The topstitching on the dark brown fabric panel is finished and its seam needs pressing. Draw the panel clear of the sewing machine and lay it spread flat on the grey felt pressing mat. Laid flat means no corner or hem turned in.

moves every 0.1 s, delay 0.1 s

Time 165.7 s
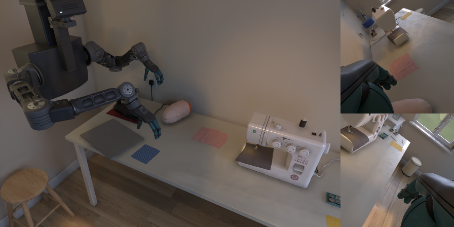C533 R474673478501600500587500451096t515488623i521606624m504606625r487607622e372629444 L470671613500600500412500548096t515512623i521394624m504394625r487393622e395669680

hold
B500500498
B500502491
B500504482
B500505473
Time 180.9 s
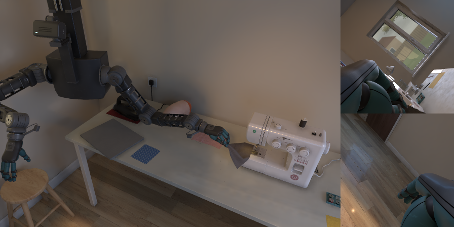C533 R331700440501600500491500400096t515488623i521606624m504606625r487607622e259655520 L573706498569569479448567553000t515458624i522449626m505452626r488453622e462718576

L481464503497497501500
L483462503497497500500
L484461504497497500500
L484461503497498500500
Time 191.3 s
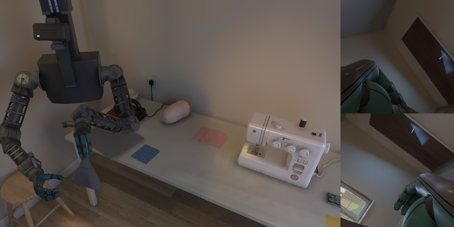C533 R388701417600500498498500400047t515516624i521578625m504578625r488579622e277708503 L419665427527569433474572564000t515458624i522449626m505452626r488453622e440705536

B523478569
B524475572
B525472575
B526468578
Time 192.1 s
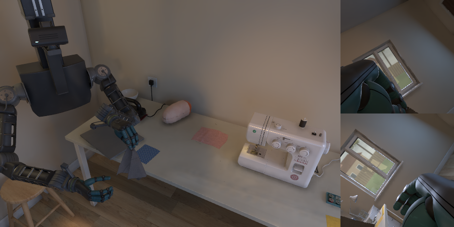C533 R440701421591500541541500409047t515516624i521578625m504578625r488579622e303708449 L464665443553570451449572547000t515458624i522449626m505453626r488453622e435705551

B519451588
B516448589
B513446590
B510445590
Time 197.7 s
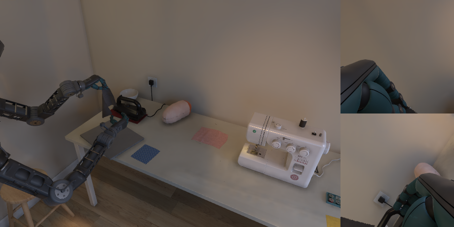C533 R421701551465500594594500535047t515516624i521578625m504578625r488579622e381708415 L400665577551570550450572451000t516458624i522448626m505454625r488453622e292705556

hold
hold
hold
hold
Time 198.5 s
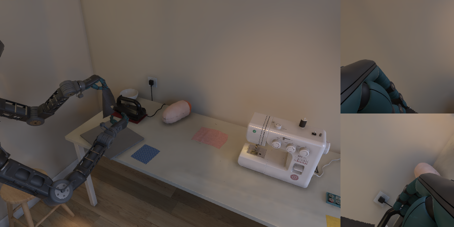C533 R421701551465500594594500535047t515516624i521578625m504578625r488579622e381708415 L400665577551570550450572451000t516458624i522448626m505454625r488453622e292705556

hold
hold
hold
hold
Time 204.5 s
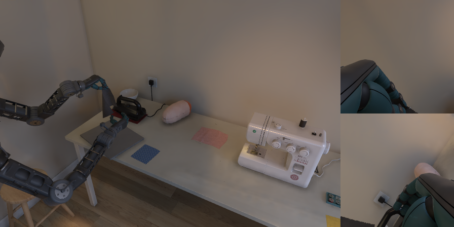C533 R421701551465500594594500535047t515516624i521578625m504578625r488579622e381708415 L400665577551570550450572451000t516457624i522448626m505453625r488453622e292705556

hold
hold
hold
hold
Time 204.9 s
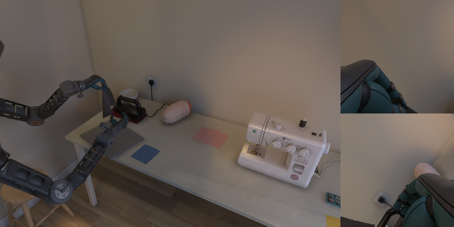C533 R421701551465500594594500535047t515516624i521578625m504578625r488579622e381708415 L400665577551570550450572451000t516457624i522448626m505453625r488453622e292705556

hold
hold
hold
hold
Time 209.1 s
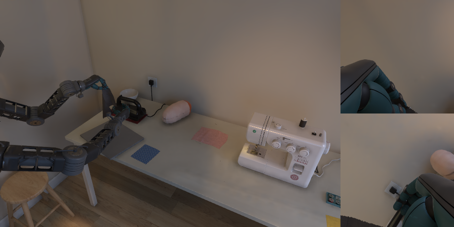C533 R419696572453500588588500547047t515516624i521578625m504578625r488579622e397678435 L400665577551569550450572451000t516457624i522448626m505453625r488453622e292705556

R489500514
R490500512
R491501510
R495500506
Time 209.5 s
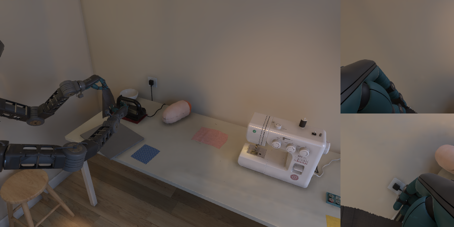C533 R414696577452500588588500548047t515516624i521578625m504578625r488579622e394680439 L400665577551569550450572451000t516457624i522448626m505453625r488453622e292705556

hold
hold
hold
hold
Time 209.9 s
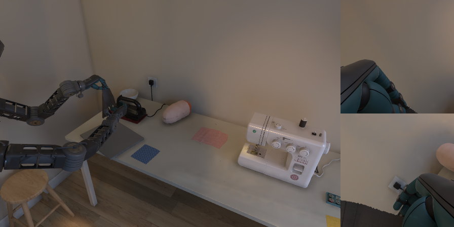C533 R414696578452500588588500548047t515516624i521578625m504578625r488579622e394680440 L400665577551570550450572451000t516457624i522448626m505453625r488453622e292705556

hold
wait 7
Rt500504500i500497500m500497500r500496500
Rt500505500i500495500m500495500r500495500
Rm500495500r500495500
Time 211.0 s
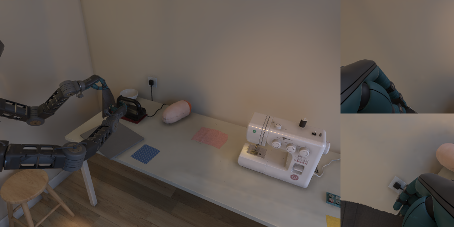C533 R414696578452500588588500548044t515517624i521576625m504576625r488577622e394680440 L400665577551570550450572451000t516457624i522448626m505453625r488453622e292705556

Rt500504500i500496500m500495500r500495500
Rt500504500i500496500m500495500r500495500
Ri500496500m500495500r500495500
Rt500504500i500496500m500495500r500495500
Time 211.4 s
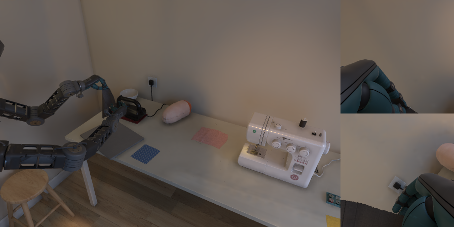C533 R414696578452500588588500548033t515522624i521571625m504570625r488570622e394680440 L400665577551570550450572451000t516457624i522448626m505453625r488453622e292705556

Rt500504500i500496500m500495500r500495500
Ri500496500m500495500r500495500
Rt500504500i500496500m500495500r500495500
Rt500504500i500496500m500495500r500495500
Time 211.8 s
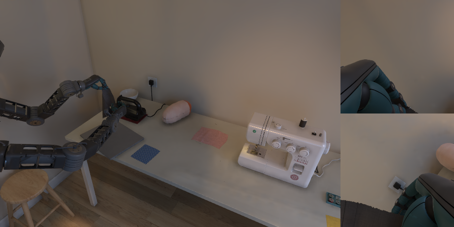C533 R414696578452500588588500548023t515526624i521566625m504564625r488564622e394680440 L400665577551570550450572451000t516457624i522448626m505453625r488453622e292705556

Rt500504500i500496500m500495500r500495500
Rt499504500i500496500m500495500r500495500
Rt499504500i500495500m500495500r500494500
Rt500504500i500495500m500495500r500494500
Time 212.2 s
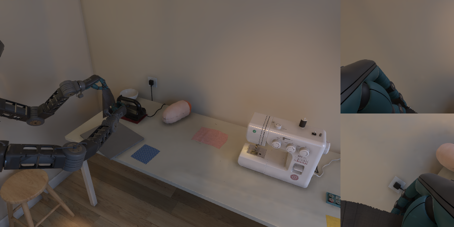C533 R414696578452500588588500548015t515530624i521562625m504559625r488559622e394680440 L400665577551570550450572451000t516457624i522448626m505453625r488453622e292705556

Rt500505500i500495500m500495500r500494500
Rt500505500i500495500m500495500r500495500
Rt500505500i500495500
Rt500505500i500495500m500495500r500495500
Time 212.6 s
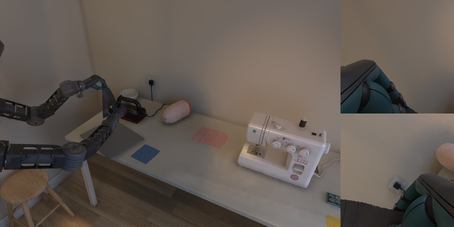C533 R414696578452500588588500548002t515536624i521555625m504552626r488552622e394680440 L400665577551570550450572451000t516457624i522448626m505453625r488453622e292705556

Rt500505500i500495500m500495500
Rt500505500i500494499
Rt500506499
Rt500508499
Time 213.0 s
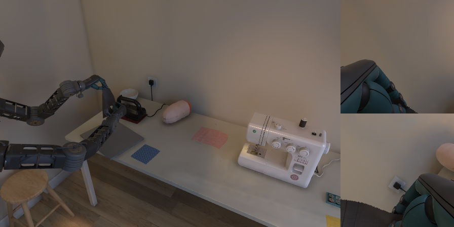C533 R414696578452500588588500548000t515538625i521551626m504548626r488547622e394680440 L400665577551570550450572451000t516457624i522448626m505453625r488453622e292705556

Rt501516495i499491497m500494497
Rt503531486i498482492m501490494
Rt506543474i497474486m502485491
hold
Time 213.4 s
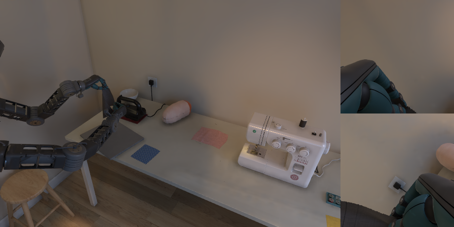C533 R414696578452500588588500548000t515541625i521551626m503548626r488547622e394680440 L400665577551570550450572451000t516457624i522448626m505453625r488453622e292705556

Ri497474486
hold
hold
Rm502487492
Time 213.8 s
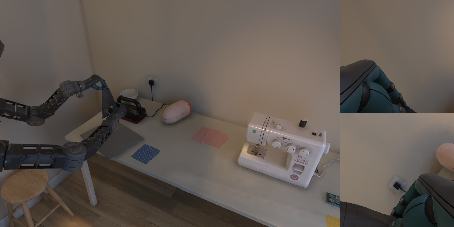C533 R414696578452500588588500548000t515542625i522550626m503547626r488547622e394680440 L400665577551570550450572451000t516457624i522448626m505453625r488453622e292705556

hold
hold
hold
hold
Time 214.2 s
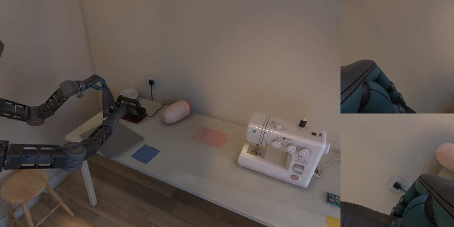C533 R414696578452500588588500548000t515542625i522550626m504547626r488547622e394680440 L400665577551570550450572451000t516457624i522448626m505453625r488453622e292705556

R502500500499500497500 L501501501500501500500
R505501500498500493500 L502502503500502500500
R510500499498499489500 L504504505500504499500
R513499499497498486500 L505505506501505499500
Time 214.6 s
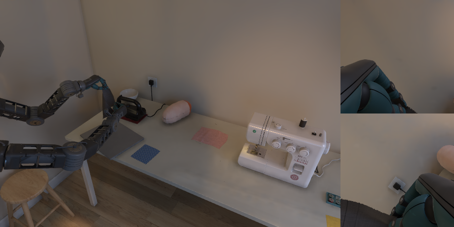C533 R415697578452505588587495548000t515542625i522550626m504547626r488547622e395677440 L401666578552569549449572452000t516457624i522448626m505453625r488453622e291705556

R516499498497498484500 L506507507501506499500
R516499498496498482500 L506508507501507499500
R517499497496498482500 L506509508500507499500
R517498497496498481500 L506509508500507499500
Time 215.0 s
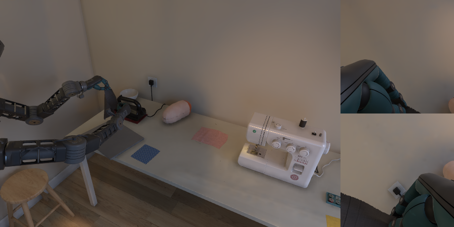C533 R421696577452521585583477552000t516542625i522551626m504547626r488547622e397669443 L403669580558568545446573458000t516457624i522448626m505453625r488453622e287705559

R517497497496498481500 L507509508500507499500
R517496497496497481500 L507510509501507499500
R516496497496497482500 L507511509501507499500
R515496497495498482500 L507511509500507499500
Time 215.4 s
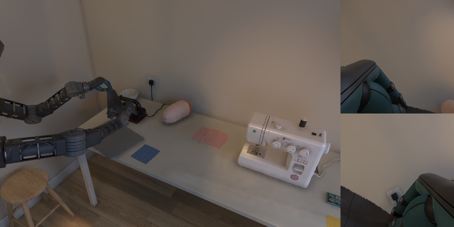C533 R429696576457538582572459556000t516542624i522551626m504547626r488547622e397663446 L406673584563567540444574464000t516457624i522448626m505453625r488453622e284705562

R515496497495498481500 L507512508500507499500
R514495497496498481500 L508512508501507499500
R513495497496498481500 L508513508501507499500
R513495497496498482500 L509513508500507499500
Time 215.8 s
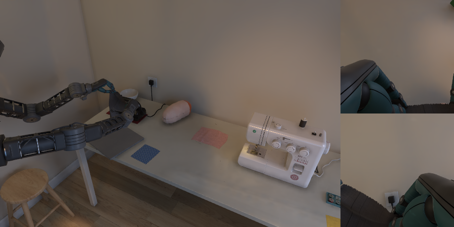C533 R434695575466551579559447561000t516543624i522551626m504547626r488547622e396659447 L409677587567566534441575469000t516457624i522448626m505453625r488453622e281704564

R512494498496497482500 L509513508500507499500
R512494499496497481500 L510513507501507499500
R512495499496498481500 L511513506501507499500
R511495499496498481500 L511513506500507499500
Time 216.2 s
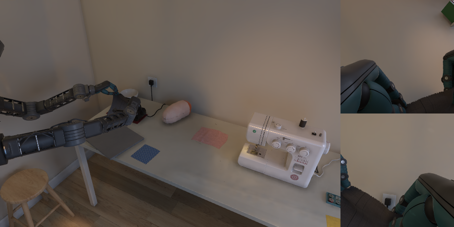C533 R440693574479563574541437566000t516543624i522551626m504547626r488547622e396656450 L413683590571565528440576476000t516457624i522448626m505453625r488453622e280702567

R510495500496498482500 L512512506500507499500
R509496501496498482500 L512512506500507499500
R509497500496498483500 L511511505501507499500
R508497500497498485500 L509510504501506499500
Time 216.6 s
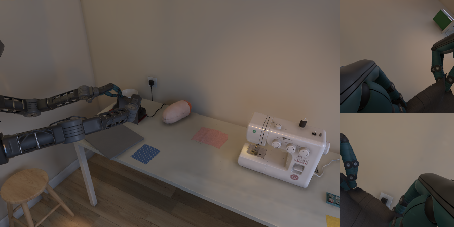C533 R445691573497572569519432571000t516543624i522551626m504547626r488547622e394653452 L419688592575563520439577483000t516458624i522448626m505453625r488453622e281697571

R505498500498498488500 L507507503500504499500
R504499500498499492500 L505504502500503499500
L503503501
Rt505539476 L501501501
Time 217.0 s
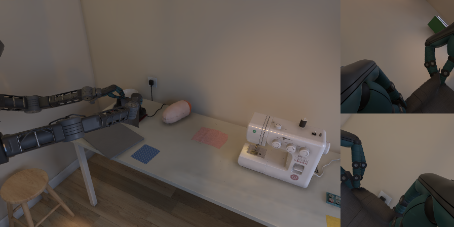C533 R448691573506574567507433574000t516543624i522551626m504547626r488547622e393653454 L422691593577562516439578487000t516457624i522448626m505453625r488453622e282694573

R500500500500500499500
hold
R500500500500500500500
hold
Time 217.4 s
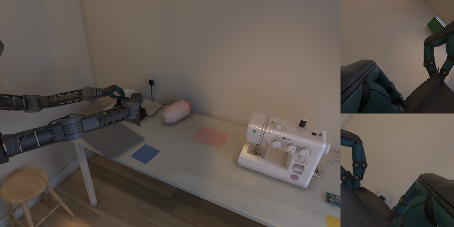C533 R448691573507574567507433574000t516543624i522551626m504547626r488547622e393653454 L422691593577562516439578487000t516457624i522448626m505453625r488453622e282693573

hold
hold
hold
hold
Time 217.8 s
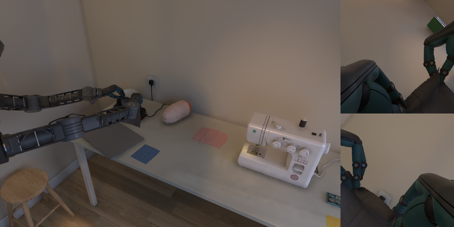C533 R448691573507574567507433574000t516543624i522551626m504547626r488547622e393653454 L422691593577562516439578487000t516457624i522448626m505453625r488453622e282693573

hold
hold
hold
hold
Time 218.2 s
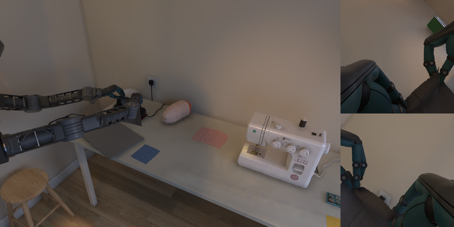C533 R448691574507574567507433574000t516543624i522551626m504547626r488547622e393653454 L422691593577562516439578487000t516457624i522448626m505453625r488453622e282693573

R497507497 L497507497
R494515493 L494514493
R491524486 L490523487
R488527482e514506475 L487526483
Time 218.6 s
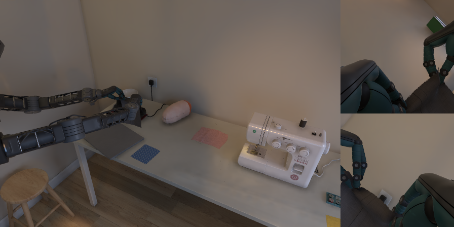C533 R446695572507574567507433574000t516543624i522551626m504547626r488547622e396654448 L421695592577562516439578487000t516457624i522448626m505453625r488453622e280698570

R485527479500499501500e513508469 L484526479500499501500
R482524476e514511465 L482522477
R481520474 L481520475
R480519474 L480520475
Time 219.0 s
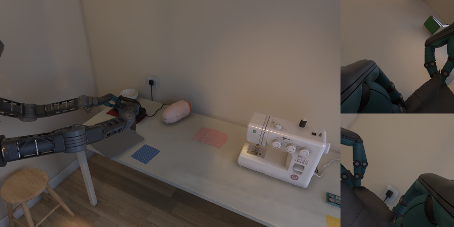C533 R440705563506574567507433573000t516543624i522551626m504547626r488547622e402659434 L414705583576563517439578487000t516457624i522448626m505453625r488453622e273709562

R480519475 L480519474
R480520475 L481520475
R481521475 L481520476
R481521476 L482521476499500499500
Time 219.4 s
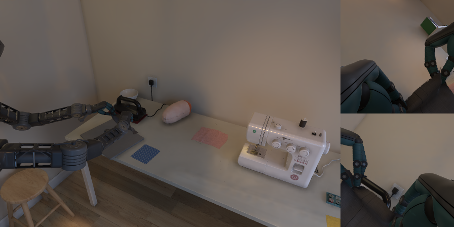C533 R431714552506574567507433574000t516544624i522551626m504547626r488547622e404668419 L405714572576563517438578487000t516458624i522448626m505454625r488453622e264718553

R481521477 L482522476
R481522476 L482522477
R482523476 L482522477
R482523477 L482522477
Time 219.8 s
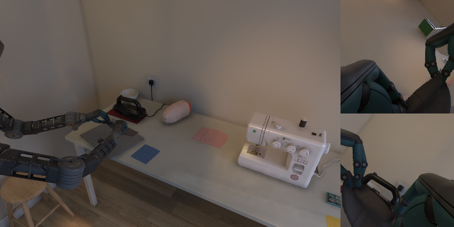C533 R424723542506574567507433574000t516544624i522551626m504547626r488547622e401678407 L398723562576562516439578486000t516458624i522448626m505453625r488453622e256725542

R482523478 L482523477
R482524477 L483523477
R483524478 L483524478
R484523479 L484522479
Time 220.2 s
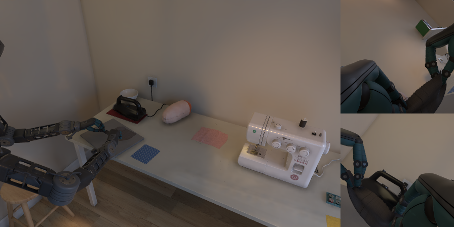C533 R416733532506574567507433574000t516544624i522551626m504547626r488547622e396687398 L390732552576563516439578487000t516458624i522448626m505454625r488453622e249728530

R487518483 L487518483
R490513488 L491513488
R496507495 L496507494
R499502499
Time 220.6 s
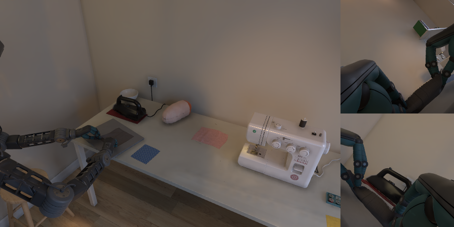C533 R411740526506574567507433574000t516544624i522551626m504547626r488547622e392692393 L385739545576563516439578487000t516458624i522448626m505454625r488453622e245729522

hold
hold
hold
hold
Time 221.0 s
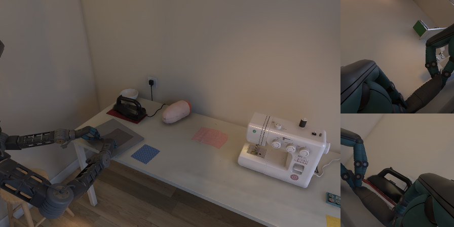C533 R411740526506574567507433574000t516544624i522551626m504547626r488547622e392692393 L385740545576563516439578487000t516458624i522448626m505454625r488453622e245729522

hold
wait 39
R500499500t505536479i496475487m501489493r500501500 Lt504463478i497526487m501511493r500499500
R500498500t502519490i498490496m501499497r499508500 L500499501t502479489i498512494m500500497r499492501
R500497500t500494499i500506499m500514499r500514501 L500498501t500504498i499492500m500486500r499482502
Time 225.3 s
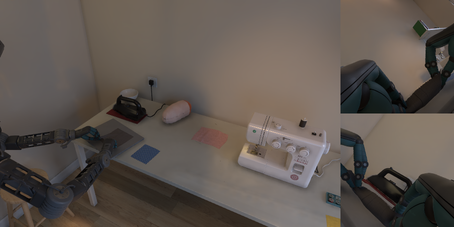C533 R411739526506574567507433574000t516544624i522552626m505548626r487549622e392692392 L385739546576563516439578487000t516457624i521447626m504454625r487451622e245729522

Rt499481501i500515500m499518500r500516500 L500498501500501500500t499516500i500485500m500480500r500481500
R500498498t499479501i499515499m499518500r501510499 L499498499t499520501i500485499m500482501r501487499
R498497496i498514499m500512500r500509499 L497498498m500488501r501494498
R495497489t500495500i499505499m500505500 L491499492t500506500i500496499m500495500
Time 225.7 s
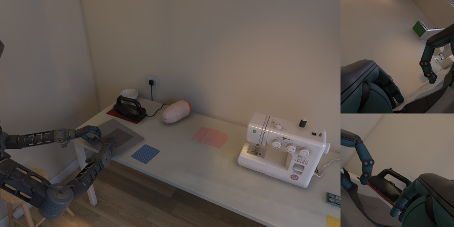C533 R411738525506574567507433574027t515525624i522567625m504567625r488564621e392691391 L385738545576563516439578487026t515474624i521432625m504433625r488433622e244729523

R492499482m500501500 L484499488t500501500m500499500
R491500477 L480499485t500499500i500501500
R490498476501499500500t500501500 L481498484
R489492473 L491493482500500499500
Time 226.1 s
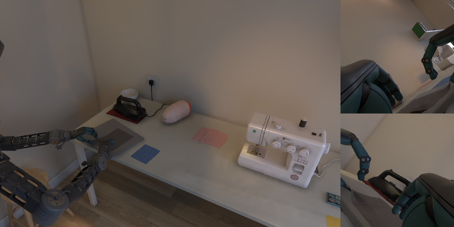C533 R407738517506574567507432573028t515525624i521569625m504568625r487568622e390691383 L377738540576563516439578487028t515475624i521432625m504432625r488432621e237729518

R488485470 L502487478
R488477466 L515481473
R488472464 L525476470e525504484
R487469464500500500500 L530473470e532504484
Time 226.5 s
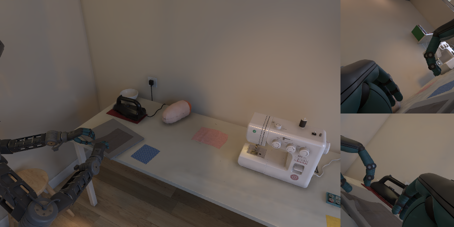C533 R402729503506574567506432573028t515526624i521568625m504568625r487568622e385684368 L382731529577562516439578487027t515475624i521432625m504432625r488432621e242730511

R487468465 L531473470e533502482
R487470467 L528474471e532501484
R488473470 L525477474e530499492
R491479477 L520482481e523499500
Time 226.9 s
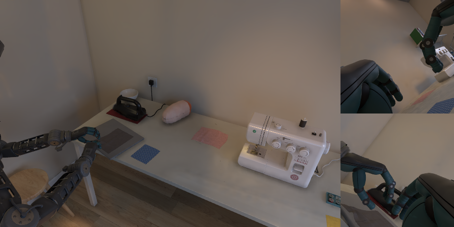C533 R398717490506574567506432573028t515526624i521568625m504568625r487568622e381675357 L393721518577562516439578487027t515475624i521432625m504432625r488432621e252730506

R493485485 L514488487e516499504
R496493493 L506494494e508500504
L501498498e503500502
Le500500501
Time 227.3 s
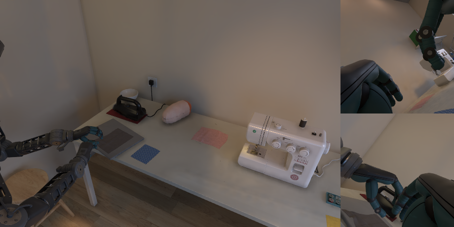C533 R395712485506574567506432573028t515526624i521568625m504568625r487568622e378666350 L398717514577562516439578487027t515475624i521432625m504432625r488432621e260730506

R500500500 L500500500
hold
L498501503500498503500e500500504
L495501506500497506500e501501509
L492501510499495509500e501501514
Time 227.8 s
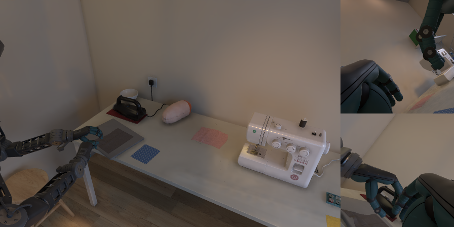C533 R395712484506574567506432573028t515526624i521568625m504568625r487568622e378666350 L398717514575564517437576486027t515475624i521432625m504432625r488432621e260730508

L489502512499493511500e503500518
L487502514499492514500e505499520
L486502515499491515500e509498520
L486503516499491516500e512498519
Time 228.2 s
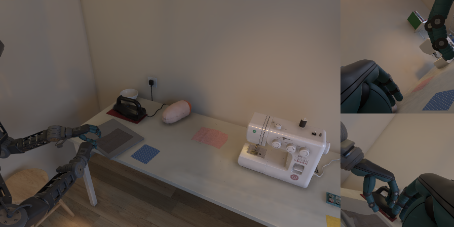C533 R395712484506574568506432573028t515526624i521568625m504568625r487568622e378666350 L392718520561576522427565478027t515474624i521432625m504432625r488432621e262730516

L486503517498490516500e514497519
L486503516498491516500e516495519
L487503516499491516500e517494519
L487504516499491515500e517494519
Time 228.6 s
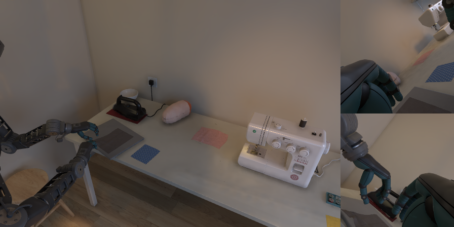C533 R395712485506573568506432573028t515526624i521568625m504568625r487568622e378666350 L385720527539588527418546466027t515474624i521432625m504432625r488432621e268728524

L487504516499491515500e517493519
L487507516498491515500e516492520
L487510517498492515500e514491520
L489515516499493512500e507492521
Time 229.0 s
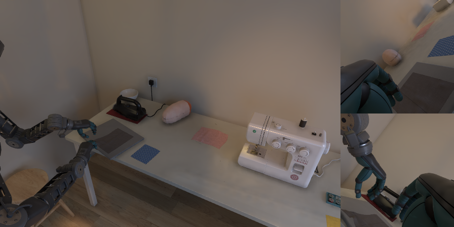C533 R395712484506574568506432573028t515526624i521568625m504568625r487568622e378666350 L379723533515595528415528454027t515474624i521432625m504432625r488432621e274725532

L491519513500495509500e502493521
L494521510500497505500e496494520
L497521507e493497513
L499519505
